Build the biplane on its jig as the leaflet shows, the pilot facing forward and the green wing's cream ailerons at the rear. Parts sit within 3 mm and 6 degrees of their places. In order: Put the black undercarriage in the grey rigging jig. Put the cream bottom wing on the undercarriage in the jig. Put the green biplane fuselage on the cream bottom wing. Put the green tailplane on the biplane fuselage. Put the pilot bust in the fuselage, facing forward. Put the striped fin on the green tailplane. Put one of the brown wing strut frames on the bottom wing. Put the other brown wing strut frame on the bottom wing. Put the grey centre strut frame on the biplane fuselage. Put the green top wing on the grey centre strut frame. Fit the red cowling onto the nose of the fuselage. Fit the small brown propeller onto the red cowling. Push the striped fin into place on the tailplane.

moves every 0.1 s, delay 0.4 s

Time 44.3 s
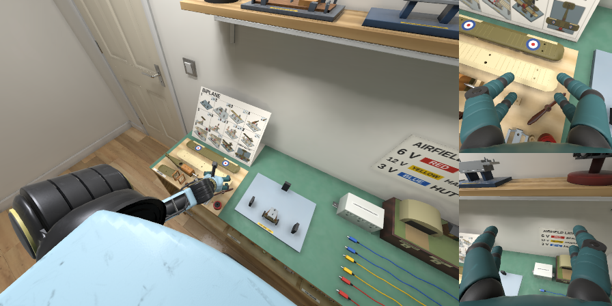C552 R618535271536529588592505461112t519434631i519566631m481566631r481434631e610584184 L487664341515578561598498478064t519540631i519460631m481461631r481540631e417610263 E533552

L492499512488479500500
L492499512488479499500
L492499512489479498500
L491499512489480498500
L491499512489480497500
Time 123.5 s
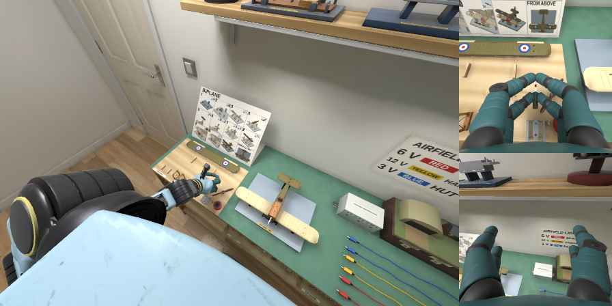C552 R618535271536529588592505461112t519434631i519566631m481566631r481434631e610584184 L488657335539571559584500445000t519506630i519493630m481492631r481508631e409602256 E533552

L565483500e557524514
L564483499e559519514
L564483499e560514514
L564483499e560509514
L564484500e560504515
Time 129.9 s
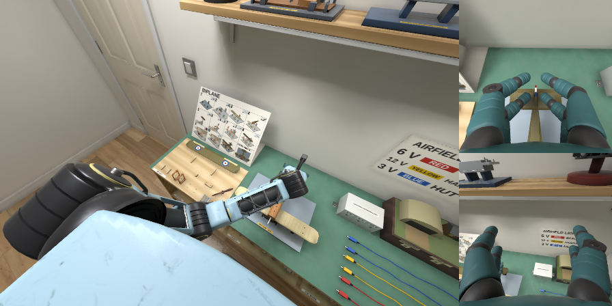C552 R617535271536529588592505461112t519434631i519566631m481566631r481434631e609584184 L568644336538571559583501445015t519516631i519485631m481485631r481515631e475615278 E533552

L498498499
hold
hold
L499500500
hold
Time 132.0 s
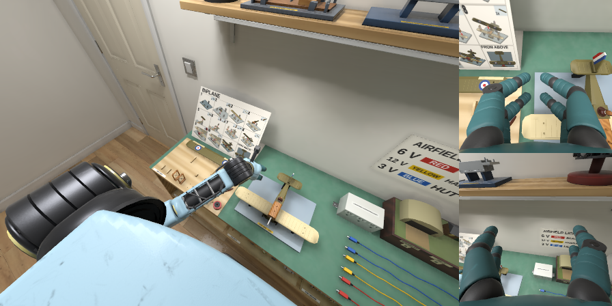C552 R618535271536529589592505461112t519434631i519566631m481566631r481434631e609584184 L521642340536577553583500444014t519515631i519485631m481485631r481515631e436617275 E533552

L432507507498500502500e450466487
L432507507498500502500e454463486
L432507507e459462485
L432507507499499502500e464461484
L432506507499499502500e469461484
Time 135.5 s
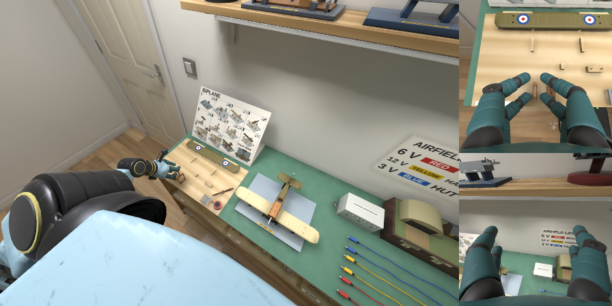C552 R618535271536529588592505461112t519434631i519566631m481566631r481434631e610584184 L435662350532582548583500444014t519515631i519484631m481485631r481515631e402594253 E533552

Lt500495500i500505500m500505500r500496500
hold
Lt500495500i500505500m500505500r500496500
Lt500495500i500505500m500505500r500496500
Lt500495500i500505500m500505500r500496500
Lt500496500i500505500m500505500r500495500
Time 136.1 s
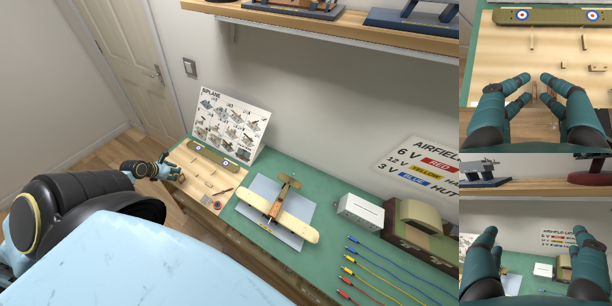C552 R618535271536529588592505461112t519434631i519566631m481566631r481434631e610584184 L435663350532582548583500444010t519512631i519486631m481487631r481514631e402594253 E533552

Lt500498499i500503499m500503499r500497499
Lt500496497i500507496m500508496r500492496
Lt500498498i500504497m500505497r500495497
hold
hold
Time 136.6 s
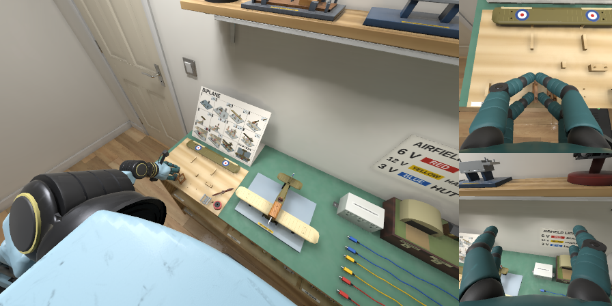C552 R618535271536529588592505461112t519434631i519566631m481566631r481434631e610584184 L435663350532582548583500444000t519506632i519492632m481491632r481510632e402594253 E533552

hold
L499498500
L499496500
L500494500
L500492499
L500492499
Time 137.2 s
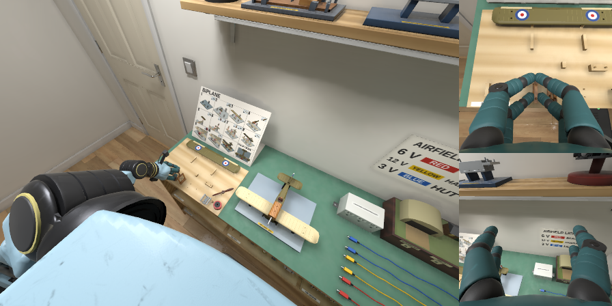C552 R618535271536529588592505461112t519434631i519566631m481566631r481434631e610584184 L435663350532582548583500444000t519506630i519493630m481492631r481510631e402594253 E533552

L500493500
hold
L500497500
hold
hold
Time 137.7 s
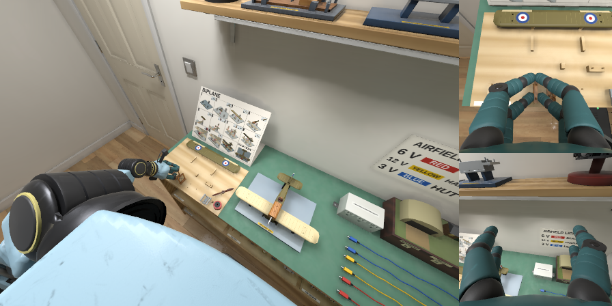C552 R618535271536529588592505461112t519434631i519566631m481566631r481434631e610584184 L435661350532582548583500444000t519506630i519493630m481491631r481510631e401594252 E533552

hold
L500491499
L501481499
L506468499
L512460499499500500500e500498496
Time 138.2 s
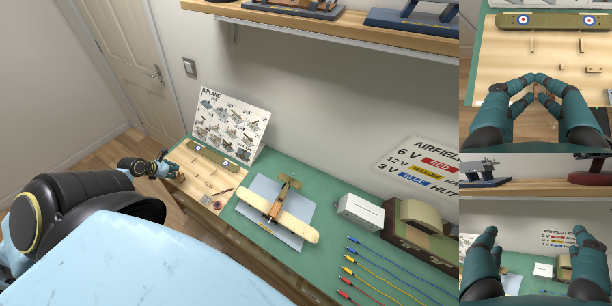C552 R618535271536529588592505461112t519434631i519566631m481566631r481434631e610584184 L435660350532582548583500444000t519506630i519493630m481491631r481510631e401593252 E533552

L525456499e506507498
L537458497
L550465495
L557474492
L562483490500500499500
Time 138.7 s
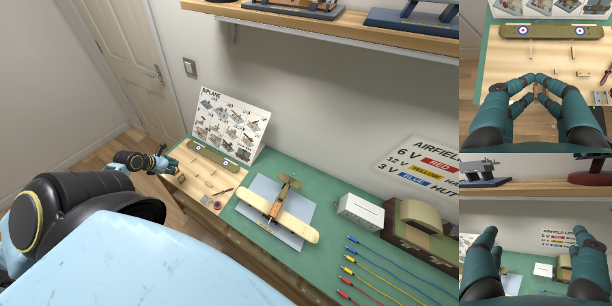C552 R618535271536529588592505461112t519434631i519566631m481566631r481434631e610584184 L439647350532582547583500444000t519506630i519493630m481491631r481510631e401593251 E533552

L563489489
L564492487499500499500
L564493486e520521526
L564493484
L563493482
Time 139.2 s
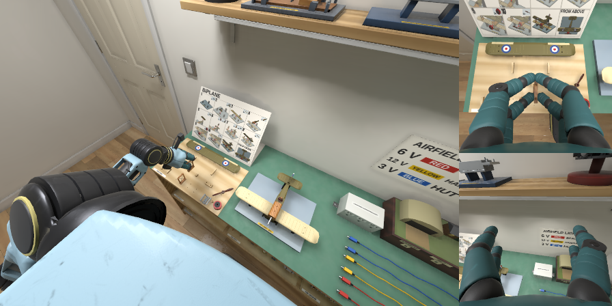C552 R618535271536529588592505461112t519434631i519566631m481566631r481434631e610583184 L463636347532582547583500444000t519506630i519493630m481491631r481510631e406599256 E533552

L562493479i500503499
L561493476499500499500
L558494472e539519514
L555497467e537516508
L549503464499501499500
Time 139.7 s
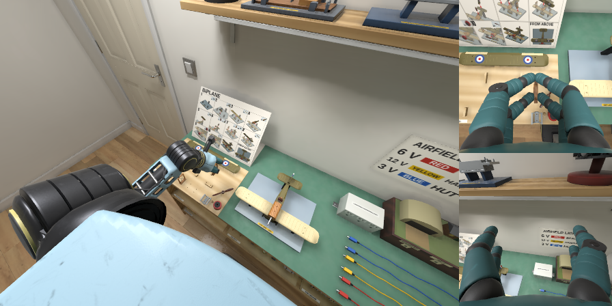C552 R618535271536529588592505461112t519434631i519566631m481566631r481434631e610584184 L491634340532583547583499445000t519506630i519493630m481491631r481510631e417610267 E533552

L542509463
L532518469
L523524477
L513526487
L505523493
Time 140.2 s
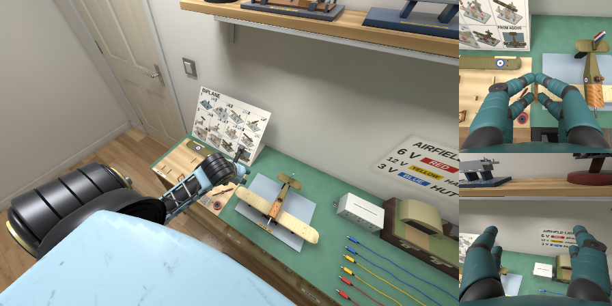C552 R618535271536529588592505461112t519434631i519566631m481566631r481434631e609584184 L514634326532583546583499445000t519506630i519493630m481491631r481510631e433617269 E533552

L500518497
L499513499e494499500
L498509500
L499506500
L499504500
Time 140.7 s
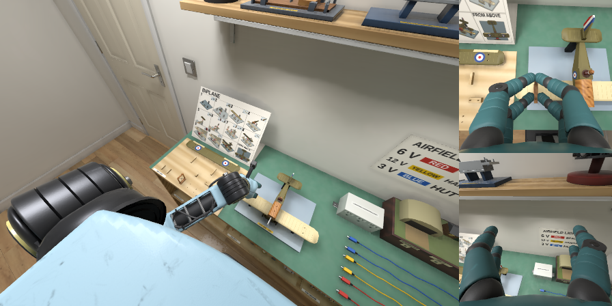C552 R618535271536529588592505461112t519434631i519566631m481566631r481434631e609584184 L520644320532583545583498445000t519506630i519493630m481491631r481510631e435617265 E533552

hold
L498502499
L498501499
hold
hold
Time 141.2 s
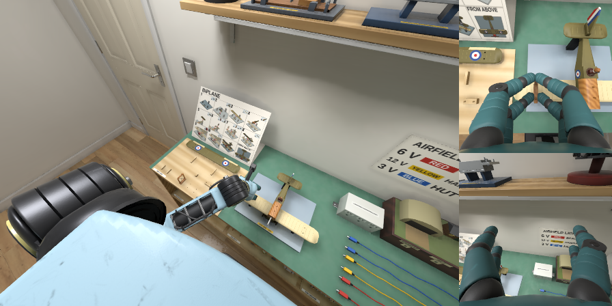C552 R618535271536529588592505461112t519434631i519566631m481566631r481434631e609584184 L520647320532583545583498444000t519506630i519493630m481491631r481510631e434617265 E533552

hold
hold
hold
L498499500
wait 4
L498500499503500499500
L497501498506499499500
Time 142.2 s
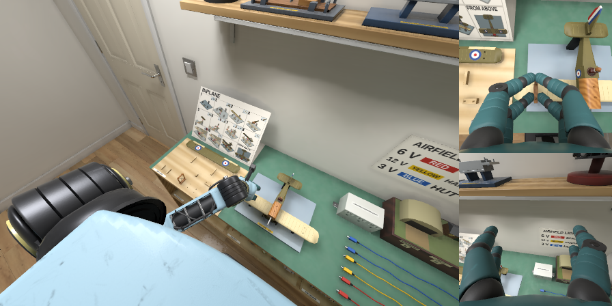C552 R618535271536529588592505461112t519434631i519566631m481566631r481434631e610584184 L520647320532583545583498444000t519506630i519493630m481491631r481510631e434617265 E533552

hold
L498502498
L499503499
L499504500
L499504500
L499504501
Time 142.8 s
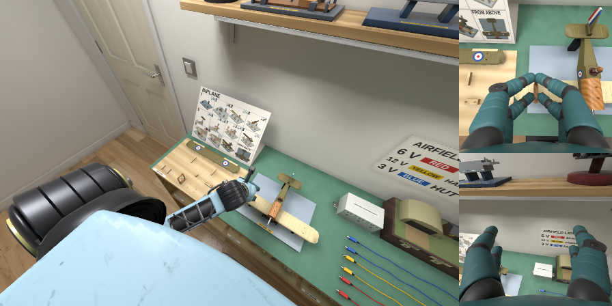C552 R618535271536529588592505461112t519434631i519566631m481566631r481434631e610584184 L520647320533580550584500445000t519506630i519493630m481491631r481510631e432616263 E533552

L499503500
L499503500
hold
hold
hold
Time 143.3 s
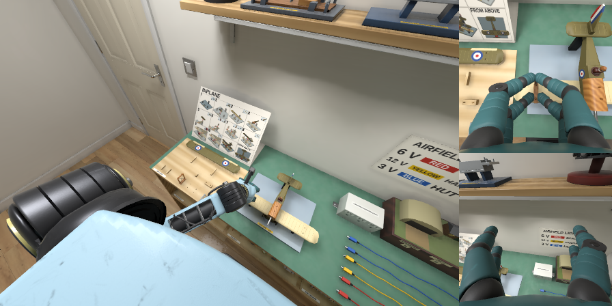C552 R618535271536529588592505461112t519434631i519566631m481566631r481434631e609584184 L520649320533580550584500445000t519506630i519493630m481491631r481510631e432616263 E533552

hold
Lt500501500i500501499m500502499r500498499
Lt500506501i500495500m500497500r500503500
Lt500509500i500492500m500493500r500505500
Lt500508500i500492501m500493500r500505500
Lm500495500
hold
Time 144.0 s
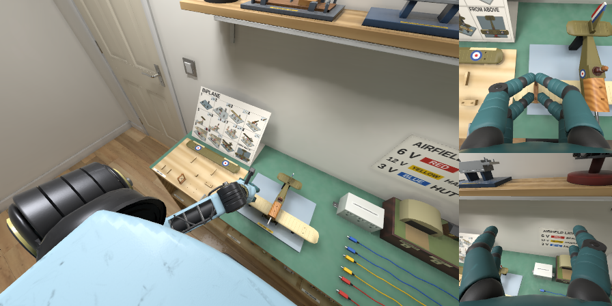C552 R618535271536529588592505461112t519434631i519566631m481566631r481434631e609584184 L520650320533580550584500445000t519508631i519492630m481491631r481511631e432616263 E533552

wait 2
L499497499
L499494499
L499491500
L499489500
L498489500
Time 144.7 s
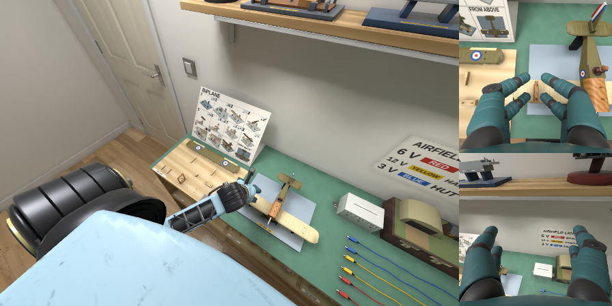C552 R618535271536529588592505461112t519434631i519566631m481566631r481434631e609584184 L520650320533580550584500445015t519516631i519484631m481484631r481516631e432616263 E533552

L498491500
L499494500
hold
L499498499
hold
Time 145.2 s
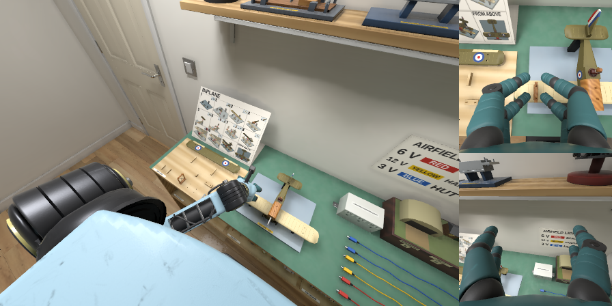C552 R618535271536529588592505461112t519434631i519566631m481566631r481434631e609584184 L520646320533580550584500445015t519516631i519484631m481484631r481516631e433617263 E533552

hold
hold
L493495504
L488491510e491498508
L482492523e488496515
L479496536
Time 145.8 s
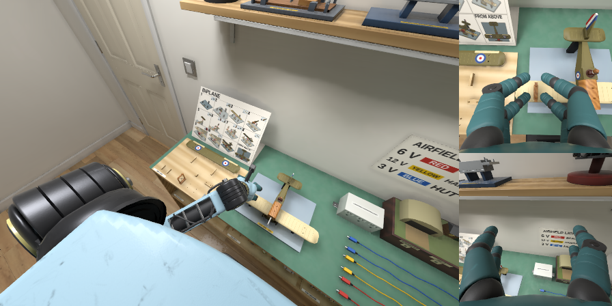C552 R618535271536529588592505461112t519434631i519566631m481566631r481434631e609584184 L520645320533580550584500445015t519516631i519484631m481484631r481516631e433617263 E533552

L479501549500501500500
L479503557
L474505558
L466505554500500500500e484490525
L454506543500500500500e472485515
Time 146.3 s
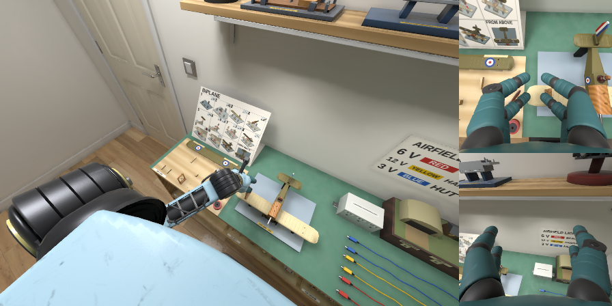C552 R618535271536529589592505461112t519434631i519566631m481566631r481434631e610584184 L513643331533580549583500445016t519516631i519484631m481484631r481516631e429615270 E533552

L444507531e463481505
L437508520500501500500
L434508513
L433507506
L434507499499500501500
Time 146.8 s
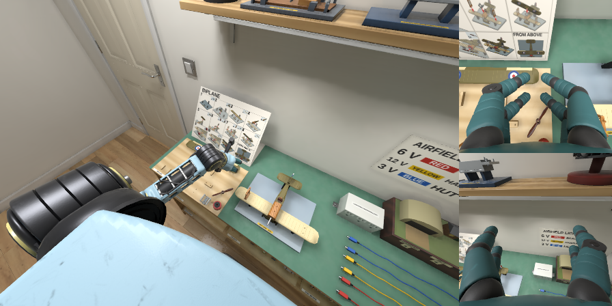C552 R617535271536529589592505461112t519434631i519566631m481566631r481434631e609584184 L498646352533581548583500444016t519516631i519484631m481484631r481516631e420611278 E533552

L435506489499500501500
L438506480
L441506476
L445506478500500501500e484473463
L452507484e495486467
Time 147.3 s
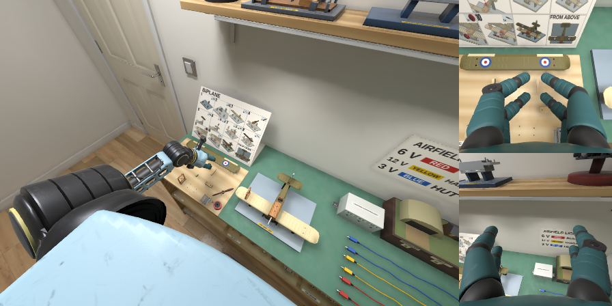C552 R618535271536529589592505461112t519434631i519566631m481566631r481434631e610584184 L470649355534581547582499443016t519516631i519484631m481484631r481516631e404598269 E533552

L459510491e505499473
L472513496e508505483
L483515498e506505493
L492514499e503504499
L497511500e502504501
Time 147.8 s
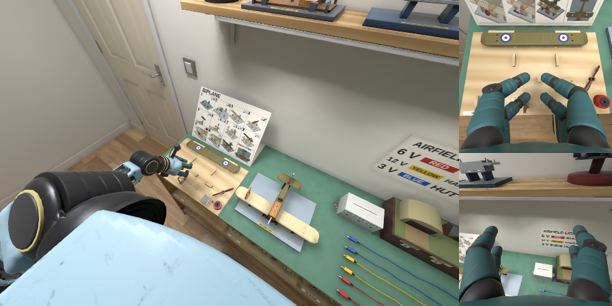C552 R618535271536529589592505461112t519434631i519566631m481566631r481434631e610584184 L448652348534581547582499442016t519516631i519484631m481484631r481516631e398589254 E533552

L499507500
L500505499
L500503499
hold
hold
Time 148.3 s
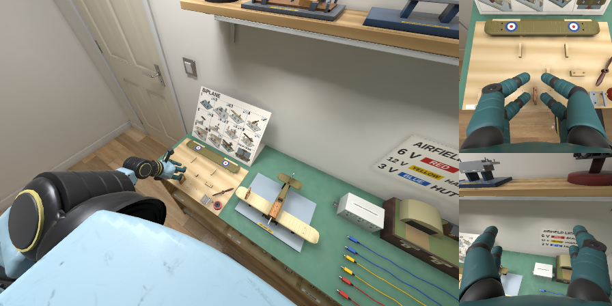C552 R618535271536529588592505461112t519434631i519566631m481566631r481434631e610584184 L443657347534582547582499443016t519516631i519484631m481484631r481516631e399591252 E533552

hold
hold
hold
L500500499
L501500499
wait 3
L500506500500501500500
L500513500
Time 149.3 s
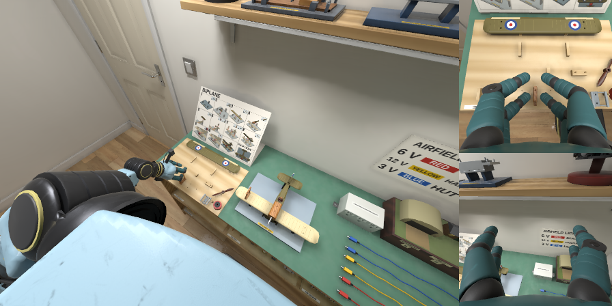C552 R618535271536529588592505461112t519434631i519566631m481566631r481434631e610584184 L444658347533582547582499443016t519516631i519484631m481484631r481516631e400591252 E533552

L500516500
L500514500
L500508499
hold
L500501499
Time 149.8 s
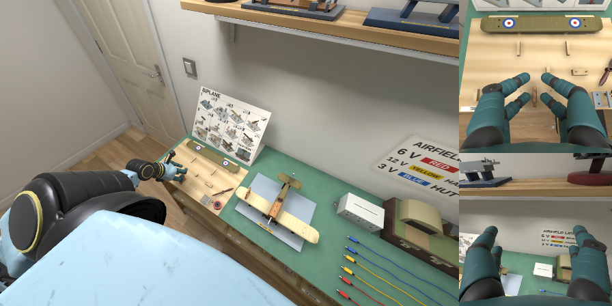C552 R618535271536529588592505461112t519434631i519566631m481566631r481434631e610584184 L444661347534582547581499442016t519516631i519484631m481484631r481516631e400592253 E533552

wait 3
Lt500496500i500505500m500505500r500496500
hold
Lt500496500i500505500m500505500r500496500
Lt500496500i500505500m500505500r500496500
Lt500496500i500505500m500505500r500496500
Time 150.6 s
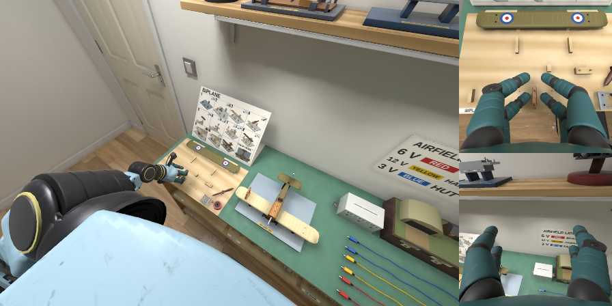C552 R618535271536529588592505461112t519434631i519566631m481566631r481434631e610584184 L444664347534582547581499442015t519516631i519484631m481484631r481516631e401593254 E533552

Lt500496500i500505500m500505500r500496500
Lt500496500i500505500m500500499r500501500
Lt500496501m500500499r500501500
Lt500499499i500504498m500506498r500495498
Lt500498498i500505497m500507498r500493498
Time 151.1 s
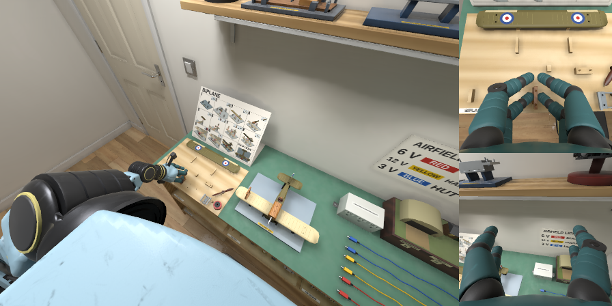C552 R618535271536529588592505461112t519434631i519566631m481566631r481434631e610584184 L444663347534582547581499442001t519509631i519492631m481491631r481511631e401593254 E533552

Lt500499498
hold
hold
L499498499
L499496500
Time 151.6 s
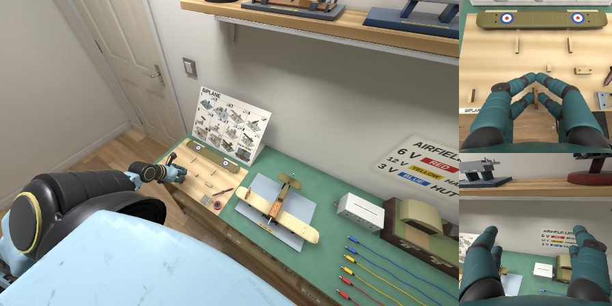C552 R618535271536529588592505461112t519434631i519566631m481566631r481434631e610584184 L444663347534582547581499442000t519508630i519495631m481492631r481510631e401593254 E533552

L500494500
L500492500
L500492499
L499493499
hold
hold
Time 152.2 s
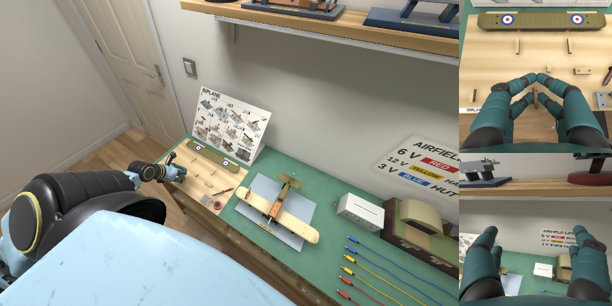C552 R618535271536529588592505461112t519434631i519566631m481566631r481434631e610584184 L444662347534582547581499442000t519508630i519495631m481492631r481510631e401593253 E533552

L500499500
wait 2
L505492497499500501500
L512486494497500503500
L524483489493500505500
L537484484490500507500
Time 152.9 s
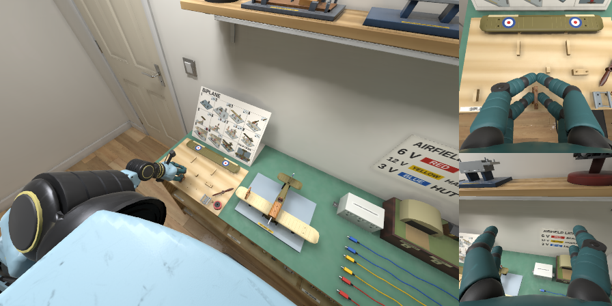C552 R618535271536529588592505461112t519434631i519566631m481566631r481434631e610584184 L444660347534582547581499442000t519508630i519495631m481492631r481510631e400592253 E533552

L548485479487500509500
L556486476485500510500e511518535
L559486474485500510500
L561486473486500510500
L560486472488500509500
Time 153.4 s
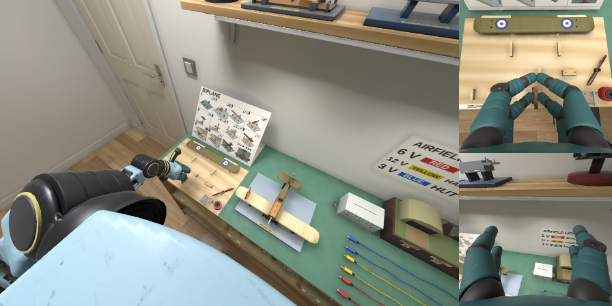C552 R618535271536529588592505461112t519434631i519566631m481566631r481434631e610584184 L453655343529587539581500442000t519508630i519495631m481492631r481510631e402595256 E533552

L561486472490500507500
L561487472492500505500
L561487471494501503500
L562487471496501501500e552522521
L561487471497500500500e554519516
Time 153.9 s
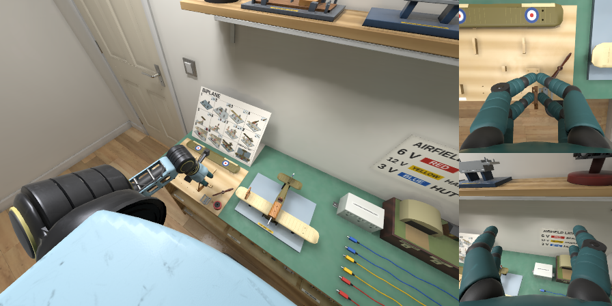C552 R618535271536529588592505461112t519434631i519566631m481566631r481434631e610584184 L478650331515597521582500443000t519508630i519495631m481492631r481510631e413606273 E533552

L561487471e556516512
L560487471i500503499e557512507
L561487471500500499500e557508504
L560487471501501498500e556504501
L560487470503501497500i500503498e553501498
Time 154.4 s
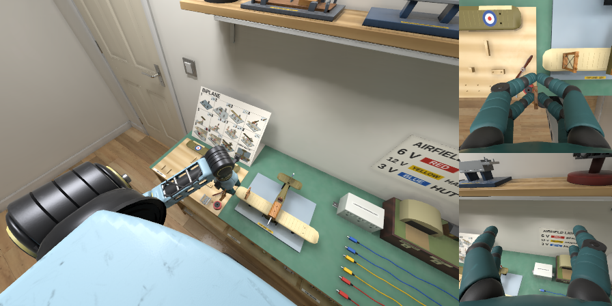C552 R618535271536529588592505460112t519434631i519566631m481566631r481434631e610584184 L504644319510598515582500443000t519508630i519495631m481492631r481510631e435616282 E533552

L559487471504500496500e551499496
L559487471506500494500e548496494
L559487471508500493500e545494492
L559488470511500491500e540492491
L559490470513500490500e537490496
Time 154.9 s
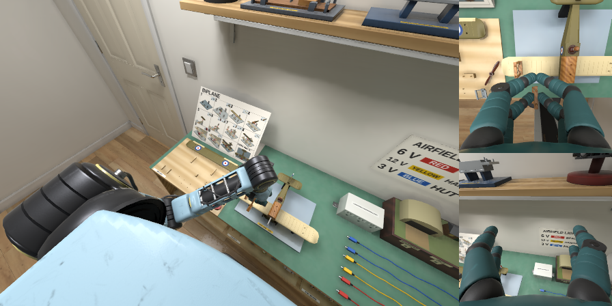C552 R617535271536529588592505460112t519434631i519566631m481566631r481434631e609584184 L531639307511598516582500443000t519508630i519495631m481492631r481510631e459618282 E533552

L556496470514500488500i500504499e532487507
L552503473515500488500e529484516
L541514478513501489500e521486516
L530523485510501491500e514490512
L517527491507501493500e505496506
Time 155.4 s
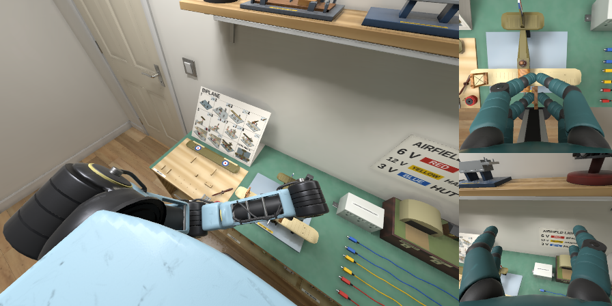C552 R617535271536529588592505460112t519434631i519566631m481566631r481434631e609584184 L557634295520593531582501443000t519508630i519494630m481492631r481510631e477614281 E533552

L507525495504501495500e499500502
L501520498
L498515499500500498500
L498510500
L498507500
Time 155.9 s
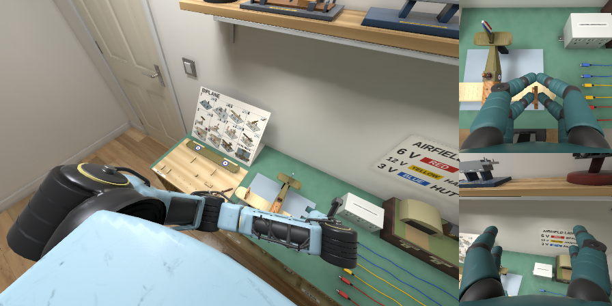C552 R617535271536529588592505461112t519434631i519566631m481566631r481434631e609584184 L573641287531583546582501443000t519508630i519495631m481492631r481510631e483610285 E533552

L499504500
hold
L498501499i500503498
L498501499
hold
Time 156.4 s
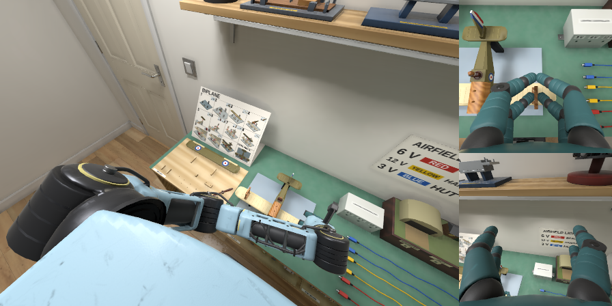C552 R617535271536529588592505461112t519434631i519566631m481566631r481434631e609584184 L573647287533582547582499443000t519508630i519495631m481492631r481510631e482611285 E533552

hold
Li500504499
hold
hold
hold
